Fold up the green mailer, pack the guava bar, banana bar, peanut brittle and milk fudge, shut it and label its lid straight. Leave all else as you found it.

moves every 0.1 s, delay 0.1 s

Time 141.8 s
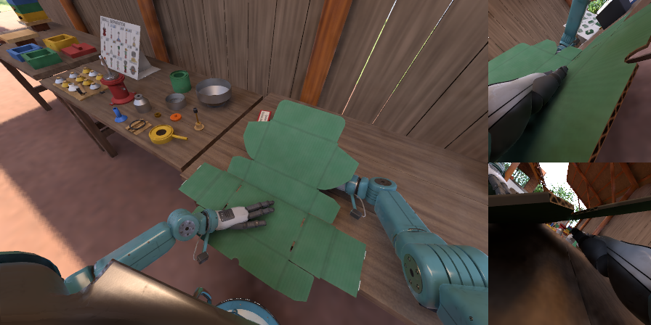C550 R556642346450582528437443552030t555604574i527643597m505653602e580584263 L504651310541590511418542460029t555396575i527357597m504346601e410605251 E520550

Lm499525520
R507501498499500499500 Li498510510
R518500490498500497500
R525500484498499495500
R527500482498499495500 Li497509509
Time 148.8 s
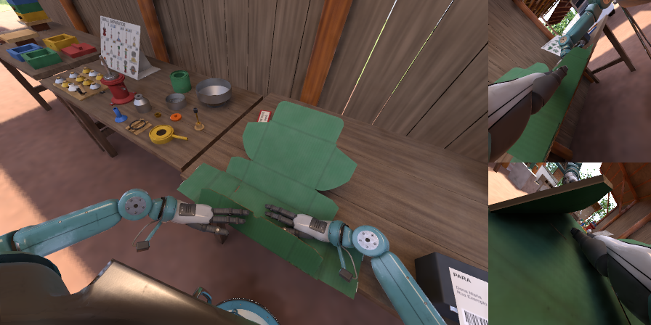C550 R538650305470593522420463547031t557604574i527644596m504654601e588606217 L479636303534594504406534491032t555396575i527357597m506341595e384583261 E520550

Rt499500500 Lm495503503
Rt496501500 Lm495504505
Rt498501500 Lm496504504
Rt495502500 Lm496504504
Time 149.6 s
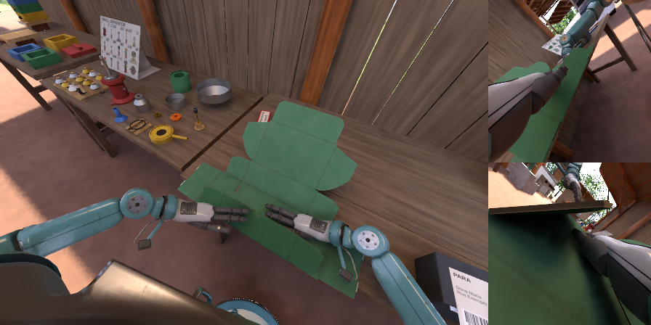C550 R538650305470593522420463547029t554604574i526643597m504654602e588606217 L479636303534594504407534491029t555396575i527357597m503347603e384583261 E520550

Rt501500500m501483515 L489502482500501496500m499499496
L478503464500502491500
Rt499500500 L474512457500502489500m500500496
Rt497501500 L475520460500503490500m500499496
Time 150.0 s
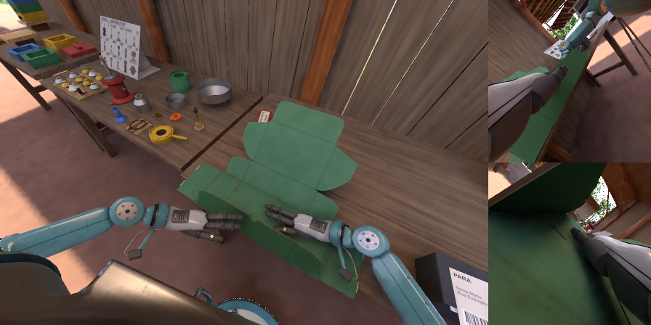C550 R538650305470593522420463547030t557604574i527643597m504653602e588606217 L475636295541591504409541493030t555396575i527357597m502347601e380578254 E520550

Rm501483515 L477508474499509492500m501499500
Rt496501500 L480489490497514495500m502497500
Rt501500500 L486478506492513499500
L492477516486508501500m501502504
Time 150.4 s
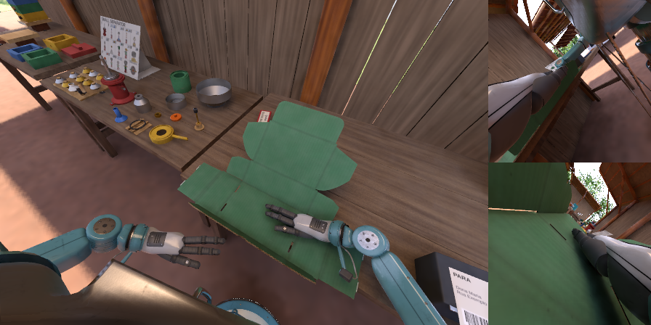C550 R538650305470593522420463547029t553605574i527643597m504653602e588606217 L466638284552585497415552502031t555396575i527357597m503344598e380577241 E520550

L497479525480498503500m500503503
Ri500488512 L501482531476489505500m500503503
L502485536470480507500
L503487540465474508500m500501500e497486530
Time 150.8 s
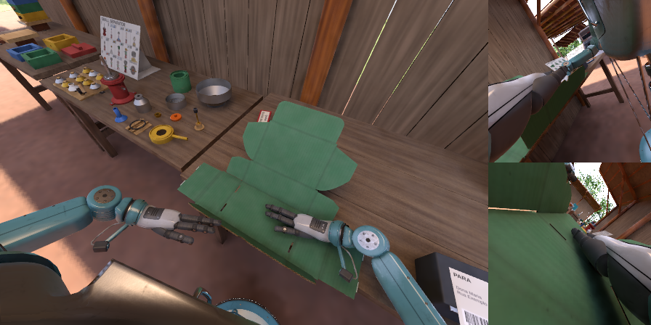C550 R538650305470593522420463547029t555604574i527643597m504653602e588606217 L464629291550584477413549493029t555396575i527357597m504347603e377573255 E520550

L504489544463471508500m500501500e498483532
Ri500488511 L505490546464469508500m500497496e500482533
L504490549466469508500m500495494e501482530
Rm501483516 L503489550467469507500e504484529
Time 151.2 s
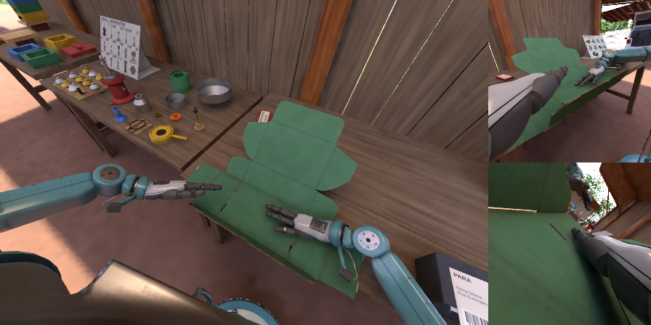C550 R538649305470593522420463547029t555604574i527644597m504653602e588606217 L465623307553572456422523442027t555396575i527357597m504352609e376566269 E520550

L503489548470469505500e504486524
L503491542473469504500m500501500
L502492537475470502500
L500493532479473501500m500496495
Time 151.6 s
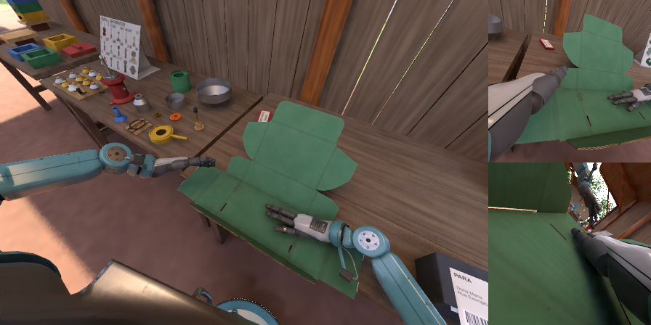C550 R538649305470593522420463547030t555604574i527644597m504654602e588606217 L467617329570555455460477411028t555396575i527357597m504350607e378560279 E520550

L500496519487483500500m500494493
Ri500487512 L501499507495493500500
L501500501
Lm500501500
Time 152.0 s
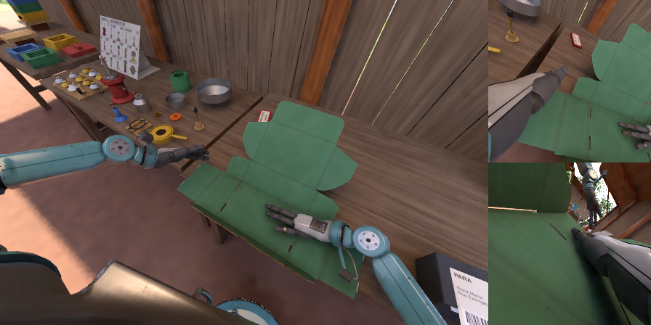C550 R538649305470593522420463547030t555604574i527644597m504654602e588606217 L467615338581547464484459410028t555396575i527357597m504350606e379558282 E520550

hold
Lm500497495
hold
L501502501
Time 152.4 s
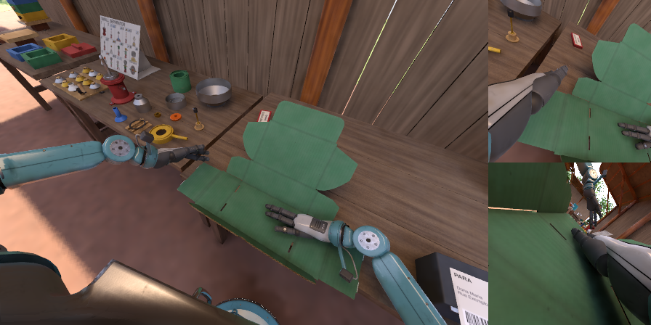C550 R538649305470593522420463547029t555604574i527643597m504654602e588606217 L467615338581547464484459410026t555396575i527357597m504353609e379558282 E520550

hold
hold
Rm500482515 Lm500501500
Lm500497496
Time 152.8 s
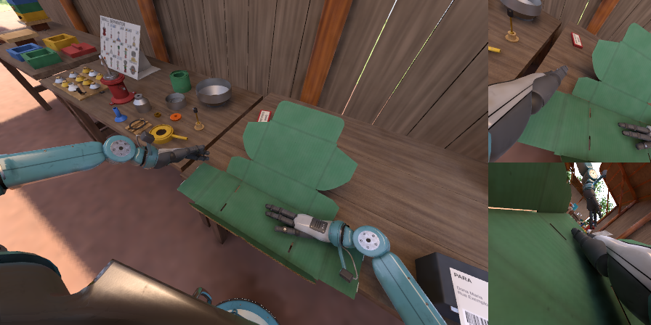C550 R538649305470593522420463547029t555604574i527643597m504654602e588606217 L467615338581547464484459410028t555396575i527357597m504350606e379558282 E520550

hold
Ri501488512 Lt504502501i499502502m500496495
Rm501482516 Lt519518510i496509509m500519512
Lt522546529i492518517m499570516
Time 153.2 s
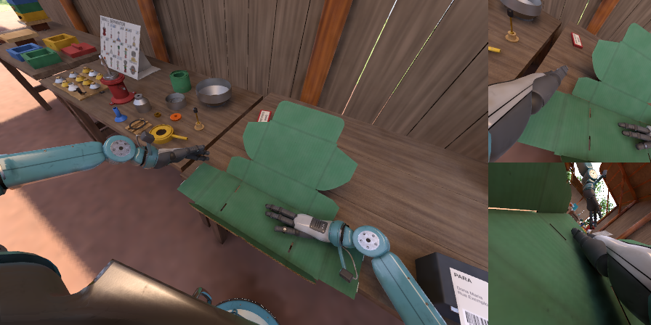C550 R538649305470593522420463547029t555604574i527643597m504653602e588606217 L467615338581547464484459410028t556397575i527357597m504350607e379558282 E520550

Lt501574543i490532523m501600484
Lt459590541m503580454
Lt444573523i496516508m502536453
Rm500481517 Li499509504
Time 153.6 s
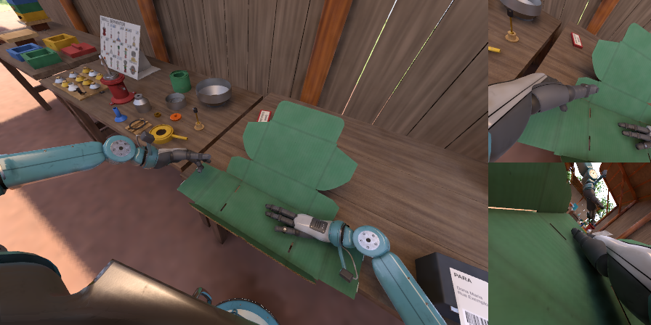C550 R538649305470593522420463547029t555604574i527644597m504653601e588606217 L467615338581547464484459410034t564466618i517386620m505449599e379558282 E520550

Ri500488511 Lt476520497m500501493
Lt489509497i500503501
hold
R501511496
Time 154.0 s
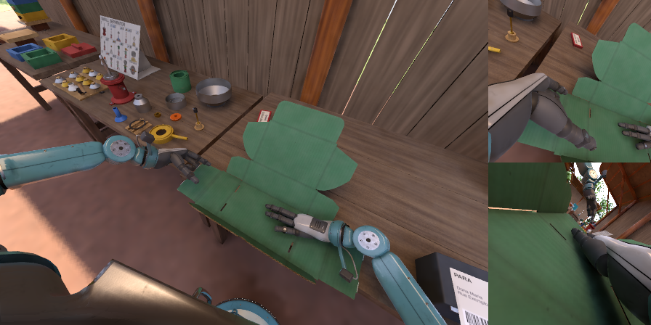C550 R538649305470593522420463547029t555604574i527643597m504653602e588606217 L467615338581547464484459410069t519509624i515394624m506456575e379558282 E520550

R497504497495500493500 Lt499501500
R493498497m501482516
R491494498495501494500i501490509 L500500501
R494495503i501492507m502486512
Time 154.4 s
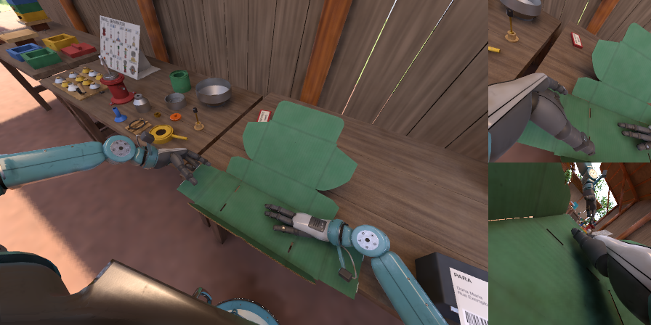C550 R536647305471593522420464548025t555604574i526639601m504649606e588606217 L467615338581547464484459410072t515513623i516394623m506456575e379558282 E520550

R501499512496500496500i501496503
R508503519496500498500i500499501m502492506
R511505522495500498500i500504497m499496503
R513505521496501498500i500505496m498497502
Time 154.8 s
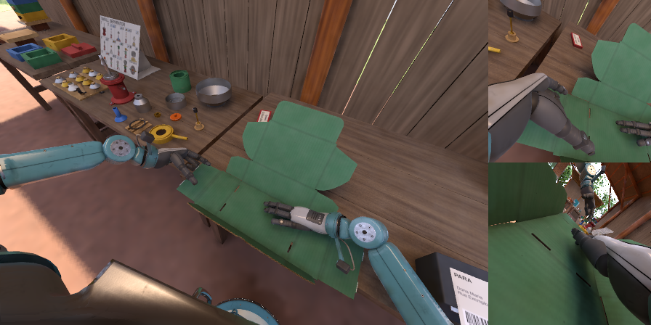C550 R536644309473594519420466549018t555604574i527631608m508642614e588605222 L467615338581547464484459410072t515512623i516394623m506456575e379558282 E520550

R512504518i500506495m497498502
R511504516i500507493m496498502
R511503515i500507493m496498501
R509502512m495499501
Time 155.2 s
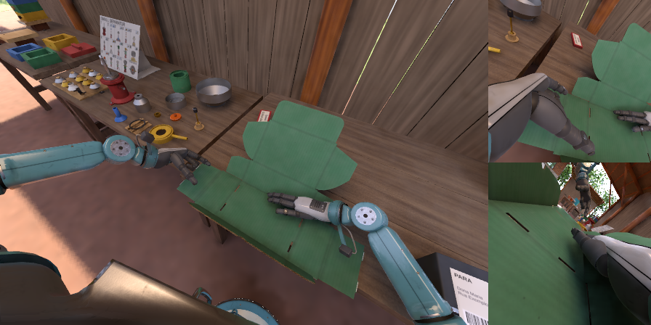C550 R540645316473595517420468550023t555604574i527639602m508646610e587603229 L467615338581547464484459410072t515512623i516394623m506456575e379558282 E520550

Rm494499501
R499501496m495499501
R493501484500500498500m496500500
R489501476501499498500m498500499
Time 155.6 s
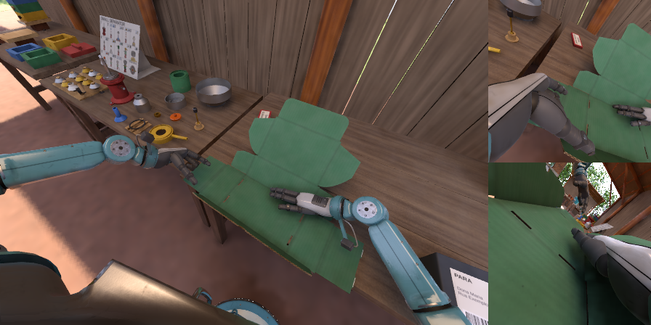C550 R542645318474595517420469551026t555604574i527643597m503648608e588603231 L467615338581547464484459410072t515512623i516394623m506456575e379558282 E520550

R487501474501499498500m500501499
R491504479m501502498
R497510488m502503497
R503515495m502503497
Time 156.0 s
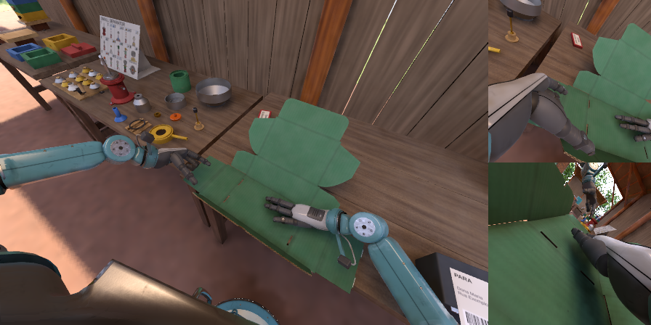C550 R538646310476595518419470550027t555604574i527643597m501649606e588605222 L467615338581547464484459410072t515512623i516394623m506456575e379558282 E520550

R504518497m503501498
R504516497i499499501m504499501
R503512497i499496505m504497504
Rm505497505
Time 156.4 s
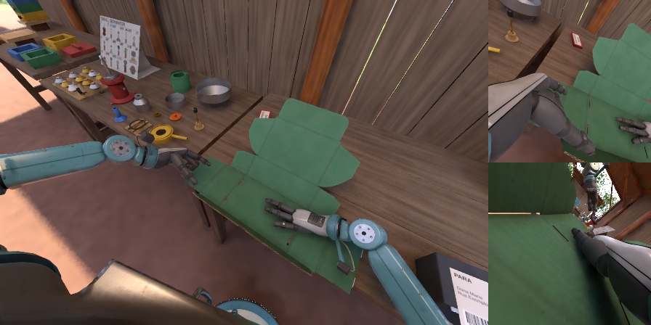C550 R538650308474594520420467550034t555605573i528648591m501658595e588605221 L467615338581547464484459410072t515512623i516394623m506456575e379558282 E520550

Ri499494507m505495506
Rt501498502i499493508m505495507
Rt501498503m505493509
Ri498491511m505490512
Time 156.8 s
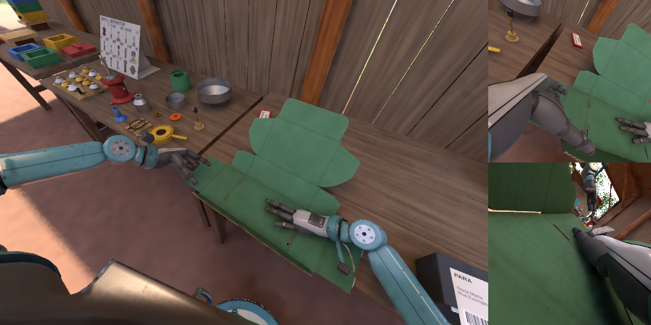C550 R538650308473594520420467550034t555605573i528648590m503659594e588605220 L467615338581547464484459410072t515512623i516394623m506456575e379558282 E520550

Ri498491511
Ri498490512m504489512
R503510497498499496500t501498502
R503510497i498491510m504489511
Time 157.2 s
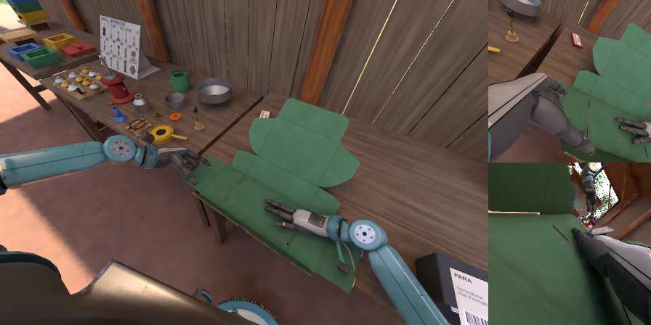C550 R538650308473594520420466550033t556604574i527647593m504657597e588605220 L467615338581547464484459410072t515512623i516394623m506456575e379558282 E520550

Ri498490511m504490511
Ri498490511
Rt500499501i498489511m504490511
Ri498489512m504489512
R503511497t500500501 L503502504
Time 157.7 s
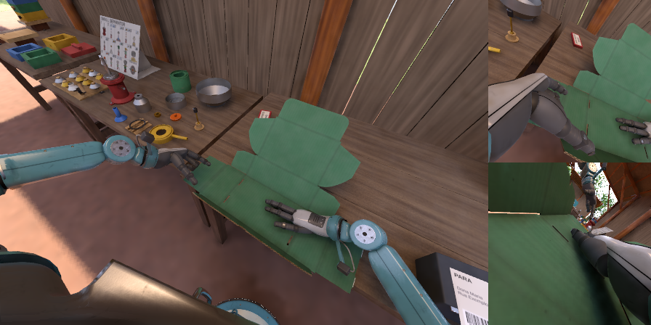C550 R538649308472594521420465549033t555603575i527646594m504656598e588605220 L467615338581547464484459410072t515512623i516394623m506456575e379558282 E520550

R502514497497502495500t501500501i498489512m504489513 L515507517500501500500
R501516496497503495500i498488513m504488513 L526511531
R501515497497502495500i497487513m503486515 L531513538500502500500
Rm502487514 L532514539500502501500
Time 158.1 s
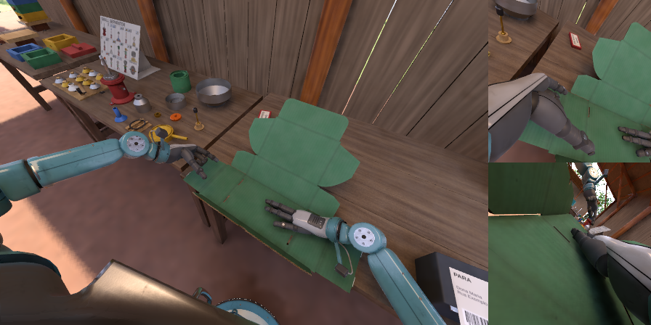C550 R538650308472593523422464551032t556604575i528646594m506656599e587606219 L474618346580546463483459411072t515512623i516394623m506456575e385567286 E520550

Rt500499501i497486514m502486514 L532515538500502501500
L533515531500502500500
Ri496486513 L533516507
Rt501500500i496486514m501485514 L529513485e507505501
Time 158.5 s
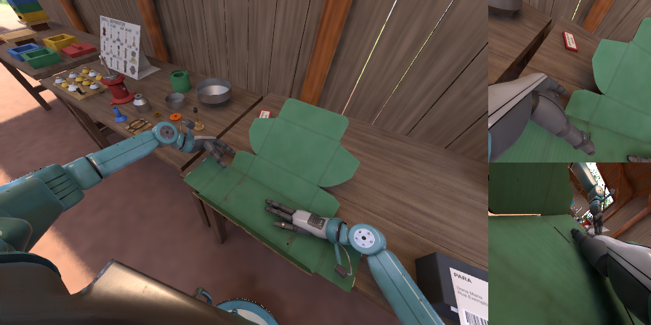C550 R537650308471593523423463551032t555603575i528645595m505655600e587606218 L488624359579546459479458412072t515512623i516394623m506456575e403579297 E520550

Rt500501500m501484515 L511499479
Ri496486514 L494486483
L489481482i500501501
Rm502484515 L492481480
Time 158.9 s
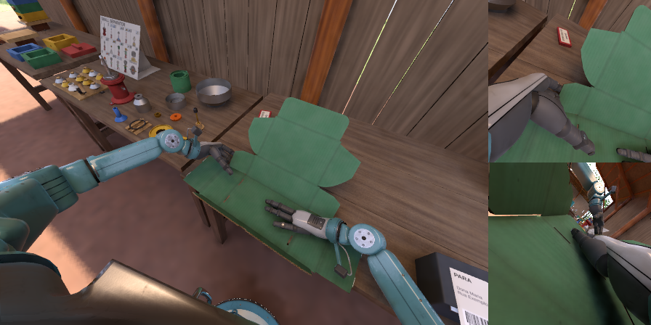C550 R537650308471593524422463551031t556604575i527644596m505654601e587606218 L492624353579547460480459411072t515512623i515394623m506456575e401579296 E520550

Ri497486513 L498482477i500503501
L504484477
L512488479
Ri497485513m502483515 L520491482
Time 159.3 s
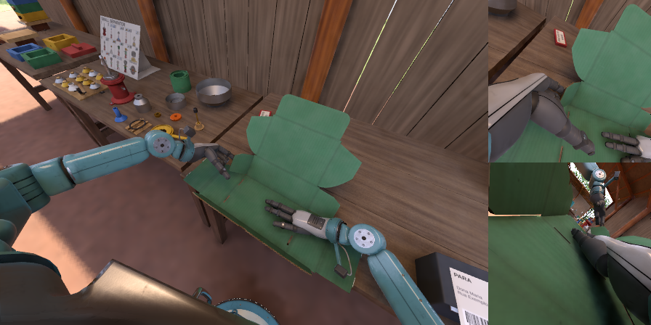C550 R537650308471593524423463551030t555604575i527644596m505654601e587606218 L491615342579547461480459411072t515512623i515394623m506456575e393573293 E520550

Rm501483516 L526495485i501502501
L528500488i501503501
Ri497485513 L528506492i501502501
Ri497485514 L528511496i501501500
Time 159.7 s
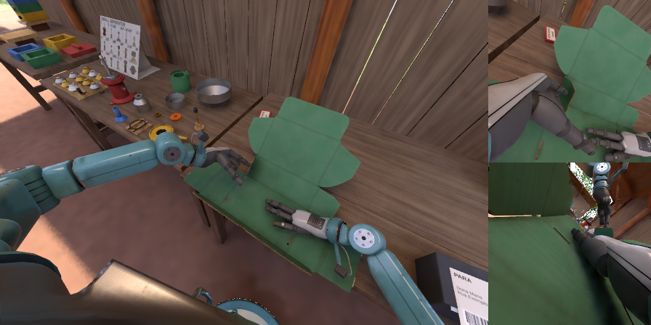C550 R537649308471593524423463551030t555604575i527643597m504654602e587606219 L502614336579547460480459411071t515512623i515396624m506456575e396575294 E520550

Ri497486513 L526515501
L520513500
Ri497485514 L499498486i500501500
L478481471i500502501
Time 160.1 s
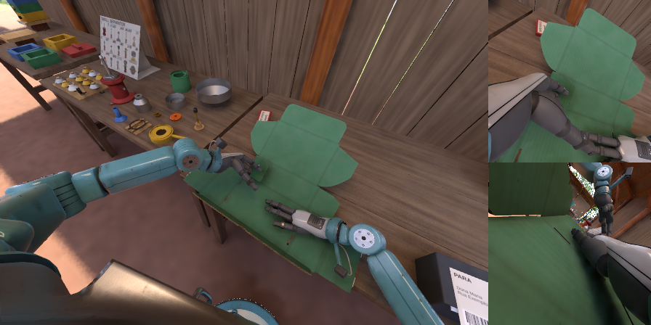C550 R537649308471593524423463551030t555604575i527643597m504654602e587606218 L510618335579547460480459411071t515512623i516396624m506456575e404582296 E520550

L467472466502501500500i500504501
L465475473505502499500i500502501
L465487496512505496500i499498500
L465497517518507493500e475462493
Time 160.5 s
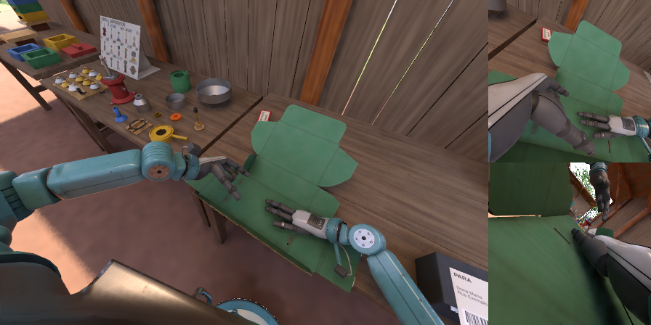C550 R537649308471593524423463551030t555604575i526643597m504654602e587606219 L497608323579548462478464409069t515512623i516399625m506456575e390573289 E520550

L469502524518506492500i500496499e484469498
Rm502483516 L477503520515504494500
Ri497486513 L483504515512503496500
L485504513511503497500
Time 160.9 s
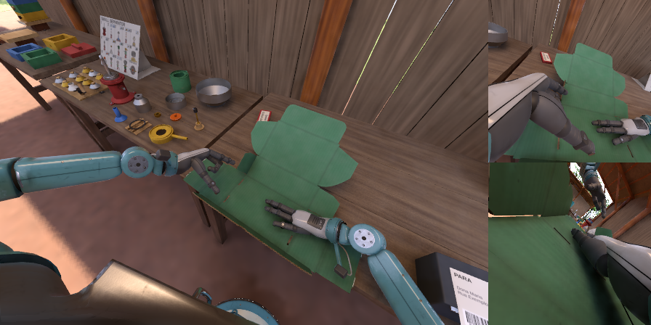C550 R537649308471593524422462551030t555604575i526643597m504654602e587606218 L485609331581549467468489406072t515512623i516394624m506456575e382561286 E520550

Rm502483515 L485504512511503496500
L482504510513504494500
L476506506516506492500
L472507502520506491500
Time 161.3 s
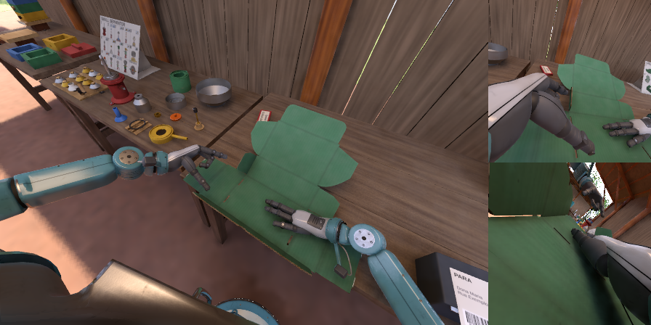C550 R537649308471593524422462551030t555604575i526643597m504653602e587606218 L478610335583549472463509407072t515512623i516394624m506456575e381569278 E520550

L478506501516504493500
L490503501
Ri498486513
hold
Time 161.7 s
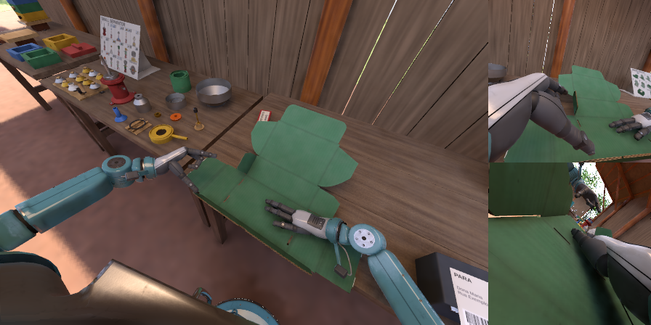C550 R537649308471593524423463551030t555604575i527643597m504653602e587606218 L471612335585547476460527412072t515512623i516394624m506456575e385581267 E520550

hold
L500501501
hold
Rm502483515 L490505500508503496500
L476512498519507491500
L487523491519506491500
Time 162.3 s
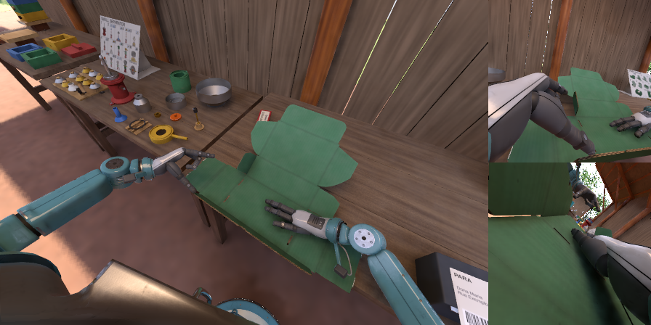C550 R537649308471593524423463551030t555604575i527643597m504653602e587606218 L469612335585546477459532414072t515512623i516394624m506456575e386584265 E520550

L513533485511503494500
L525524494504502498500
L520506512501502500500
L516494522500502500500
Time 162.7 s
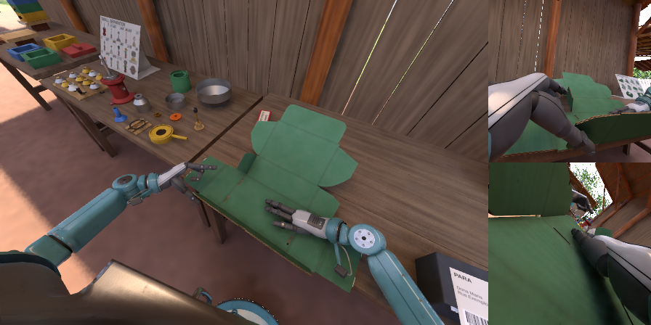C550 R537649308471593524423462551030t555604575i527643597m505653602e587606219 L470622331588542480458551425072t515512623i516394624m506456575e397596260 E520550

L519492521500503500500
Ri497487513 L524492515500504501500
L527491510500504501500
L527491502500504500500
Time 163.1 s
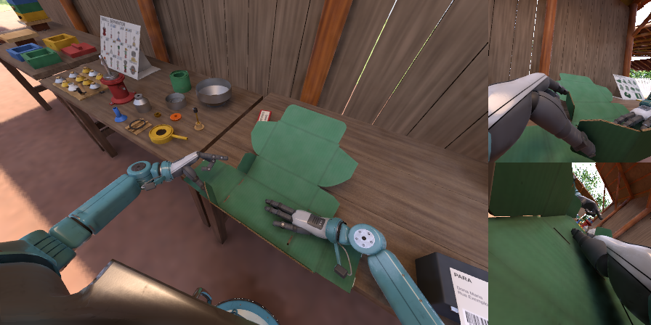C550 R537649308471593524423463551030t555604575i527643597m505653602e587606218 L478619339587542476455551427074t515514622i516394624m506456575e402597270 E520550

Ri497486513 L527491494500504500500t500497501
L525493487499505500500e502499503
L523495484499505500500t502496501e501499501
L520498481500505500500e501501498
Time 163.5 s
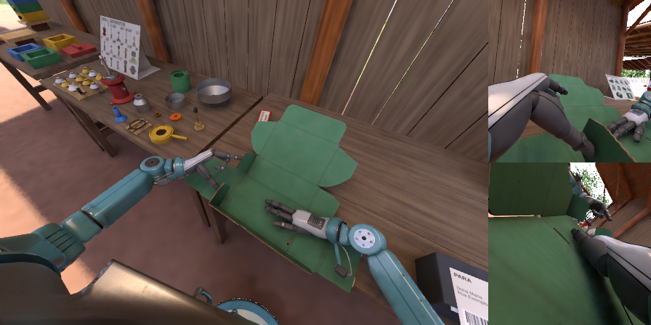C550 R537649308471593524423462551030t555604575i527643597m505653602e587606218 L490616336585543469449551430073t514513623i516394624m506456575e405598274 E520550

Ri497487512 L518502477500506500500e501503495
Ri497488511 L513505475500506500500e500503493
L508507475499506500500t502499501e499503491
Ri497487511 L508500495493501501500t502499501e499499502
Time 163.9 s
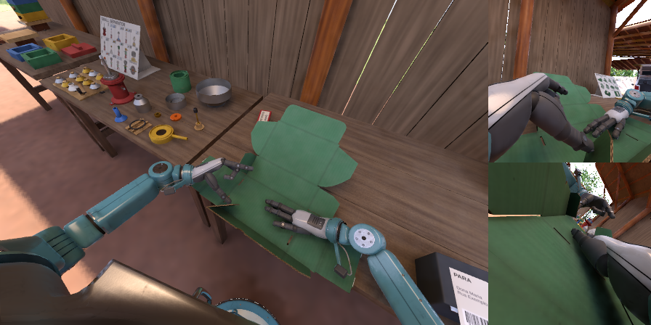C550 R537649308471593524423462551030t555604575i527643597m505653602e587606218 L497616325582543462443551435069t515510623i516394624m506456575e405598272 E520550

L510488522485495503500t501501500e499492519
L496481533479490503500e488483520
Ri497486512 L474480526476487502500t500502499
Ri497487512m501483516 L455488514479488500500t499502499
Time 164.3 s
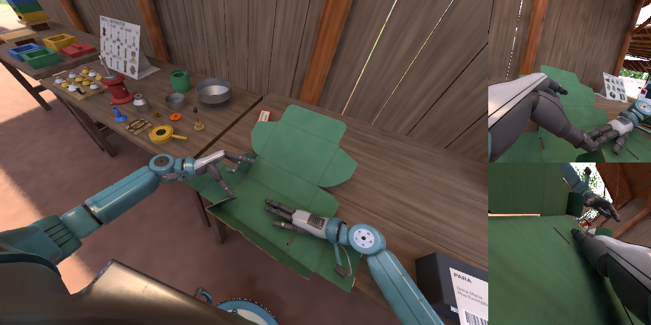C550 R537649308471593524422463551030t555604575i527643596m505654602e587606218 L496611332584536459448532421070t516510624i516394624m506456575e403595277 E520550

Ri497488512 L445499505484491497500
L442507501488493495500
L441509500490494495500
Ri498487513 L443514496490495495500e494503473
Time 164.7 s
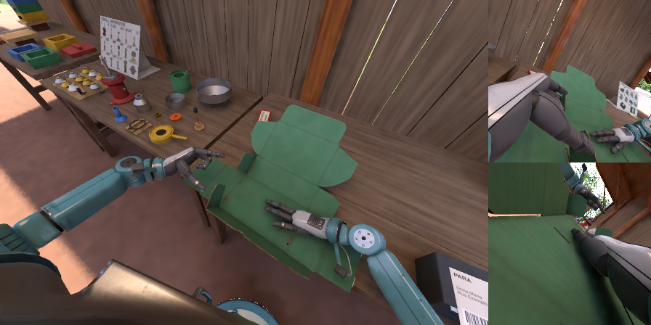C550 R537650308471593524422463551030t555604575i527644596m504654601e587606218 L474610334590524464460515409071t515512623i516394624m506456575e391588269 E520550

Ri498486513 L447521490491497494500e503511473
L452531483491498493500e508513477
L457537478492499493500e513515482
L460540475493500493500e514515488
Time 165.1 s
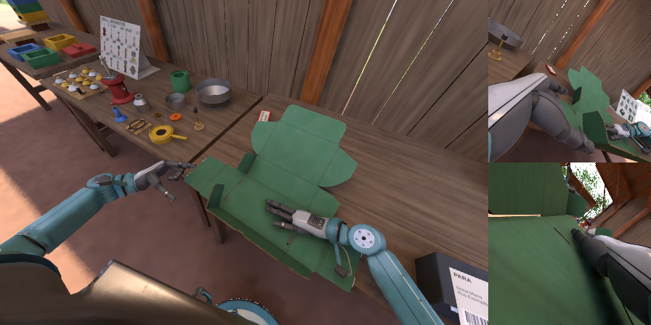C550 R537649308471593524423463551030t555604575i527643597m504654602e587606218 L454617330593513466465506406071t515512623i516394624m506456575e391590259 E520550

L462540474493500493500
Rm502482516 L473529482495500495500
L489513492
hold
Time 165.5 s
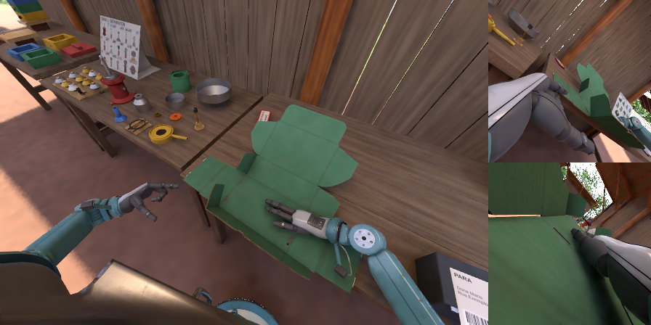C550 R537649308471593524423463551030t555604575i527643597m504653602e587606218 L438631320594500467467500406071t515512623i516394624m506456575e395595256 E520550

L501501500500501500500
Rm501482515
hold
hold
Ri497487512
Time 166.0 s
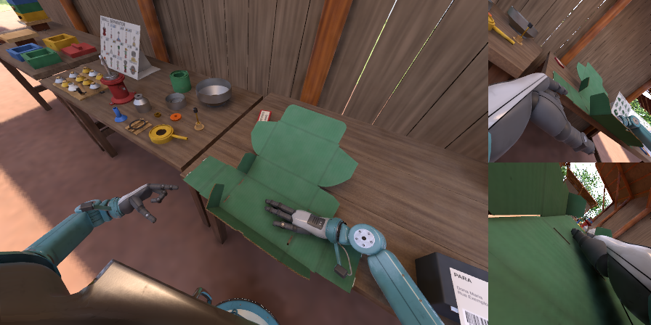C550 R537649308471593524423463551029t555604575i527643597m504653602e587606218 L438632320594500466466500406071t515512623i516394624m506456575e396595256 E520550

Rm501482516 L500501502
hold
Ri498488512
hold
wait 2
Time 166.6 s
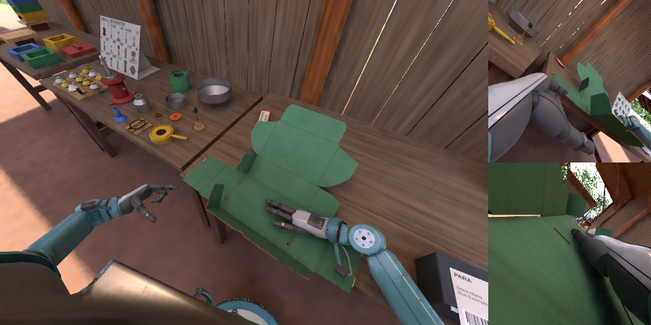C550 R537649308471593524422463551030t555604575i527644597m504653602e587606218 L438632320594500466466501406071t515512623i516394624m506456575e396595257 E520550

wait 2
Ri498488512
hold
Rm502482517
Ri498487512
hold
R504516497
Ri498488511m501483516
hold
Rm501482516
hold
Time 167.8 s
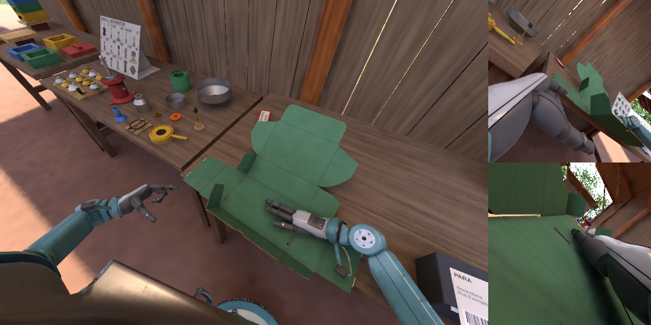C550 R537649308471593524423463551030t555604575i527644596m504654602e587606218 L438632320594500466466501406071t515512623i516394624m506456575e396595257 E520550

hold
Rm501483515
Rm501482516
hold
Ri498487512
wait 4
Rm501481516
hold
hold
Ri498487512
hold
Rm501481517
hold
L500511504
L500526508
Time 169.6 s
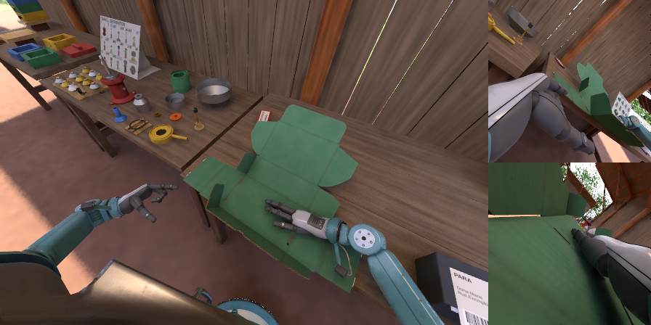C550 R537649308471593524423463551030t555604575i527643597m504653602e587606218 L438632320594500466466501406071t515512623i516394624m506456575e396595257 E520550

Ri498488513 L506528516499501500500
L514520524
Ri498487513 L516509524
L511502516
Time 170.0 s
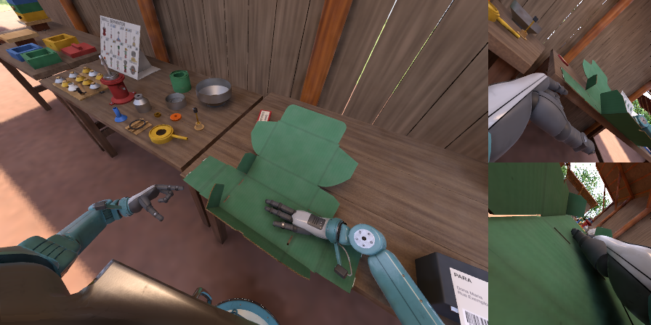C550 R537649308471593524422463551030t555604575i527644597m504654601e587606218 L440640325594500465465500406071t515512623i516394624m506456575e405599270 E520550

Ri498488512 L506495508
Ri498488511 L503489503501500500500
Ri498489511 L501486502
Ri498488512m502481517 L500485501501500500500
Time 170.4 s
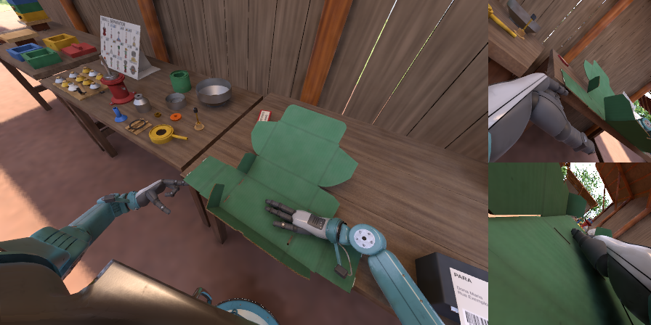C550 R537649308471593524423462551030t555604575i526644597m504653602e587606218 L444639330594500465465500406070t515512623i515396624m506456575e406599272 E520550

Ri498489511 L503481501503500500500i500497499
L508474502506500499500i500497499e487495484
Ri498488511 L513471499509500499500i500498499
L517471494513499499500
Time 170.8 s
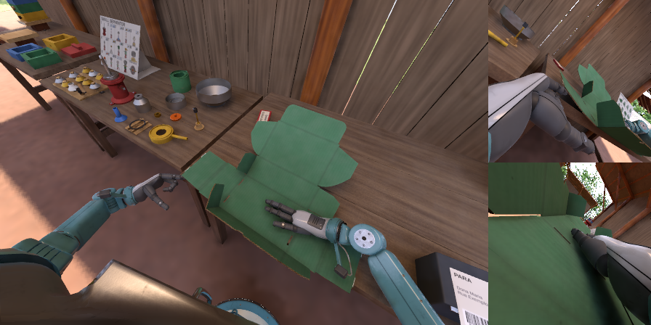C550 R537649308471593524422463551030t555604575i527644597m504654602e587606218 L445631331594501465465505407071t515512623i515394624m506456575e401598266 E520550

L522475490517498498500
Ri498487511 L526480487520497496500
L521488490515497496500
L510495496507499498500
